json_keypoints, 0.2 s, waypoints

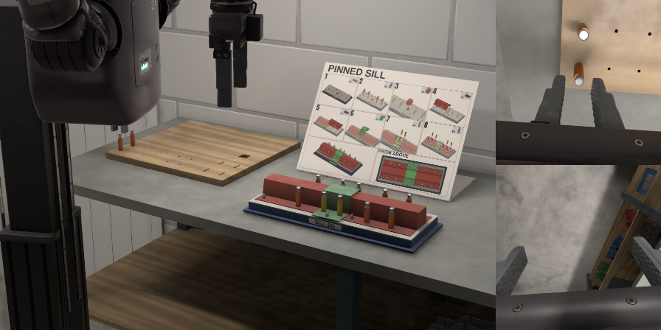R 349 -271 434, 0 0 -100, 0 100 0, 110. L -149 607 85, 1 0 -100, 91 -41 1, 27. Base. Camera 593 -1474 746, -17 93 -33, 98 18 -1
{"right": {"points": [349.1, -271.2, 554.3, 348.9, -336.1, 434.3, 348.9, -206.1, 434.3]}, "left": {"points": [-149.6, 607.0, 204.8, -127.6, 597.1, 84.9, -170.2, 616.4, 84.6]}, "base": [0.0, 0.0, 0.000]}

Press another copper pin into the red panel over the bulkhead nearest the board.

{"right": {"points": [348.9, -271.6, 554.2, 348.8, -336.5, 434.1, 348.8, -206.5, 434.3]}, "left": {"points": [-149.2, 606.5, 205.0, -127.5, 596.8, 85.1, -170.2, 616.0, 85.0]}, "base": [0.1, -0.1, 0.000]}
